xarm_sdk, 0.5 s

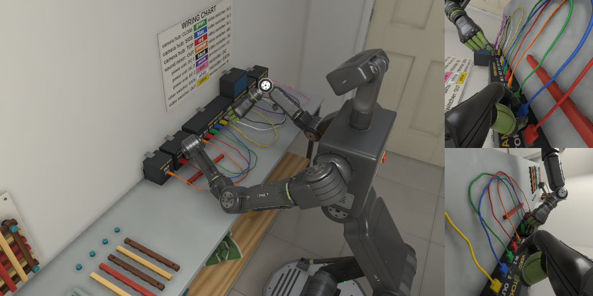R 600 -239 949, 65 0 -76, -3 100 -3, 15, tips 15 26 124, 16 68 125, 6 43 74, -10 40 66, -21 39 60. L 665 11 891, 61 -3 -79, 6 100 1, 6, tips 17 -32 124, 17 -61 126, 7 -45 62, -10 -43 56, -22 -42 51. Base. Camera -106 1000 1911, 41 -67 -62, -86 -51 -1
right.set_servo_cartesian([599.7, -238.7, 949.3, -177.9, 40.9, -176.8])
right.set_gripper_position(130)
right.move_thumb(14.9, 26.0, 123.9)
right.move_index(15.6, 68.1, 124.9)
right.move_middle(6.3, 43.4, 74.0)
right.move_ring(-9.8, 40.3, 65.9)
right.move_little(-21.5, 38.7, 59.7)
left.set_servo_cartesian([665.1, 11.0, 890.8, 179.1, 37.4, 176.0])
left.set_gripper_position(56)
left.move_thumb(17.4, -31.7, 123.8)
left.move_index(17.1, -61.2, 125.8)
left.move_middle(6.8, -44.9, 62.4)
left.move_ring(-9.9, -43.3, 55.9)
left.move_little(-21.8, -41.6, 50.7)
base.move(0.0, 0.0, 0.0)

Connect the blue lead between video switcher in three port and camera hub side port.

right.set_servo_cartesian([600.4, -238.8, 948.8, -177.9, 40.8, -176.8])
right.set_gripper_position(131)
right.move_thumb(15.1, 26.1, 124.0)
right.move_index(15.5, 67.8, 124.8)
right.move_middle(6.2, 43.5, 73.7)
right.move_ring(-9.8, 40.4, 65.4)
right.move_little(-21.3, 38.7, 59.8)
left.set_servo_cartesian([677.0, 12.4, 891.0, 179.0, 37.7, 176.2])
left.set_gripper_position(0)
left.move_thumb(16.9, -58.3, 112.8)
left.move_index(20.4, -33.2, 113.5)
left.move_middle(6.7, -45.2, 63.2)
left.move_ring(-10.2, -42.7, 55.6)
left.move_little(-21.3, -41.2, 51.3)
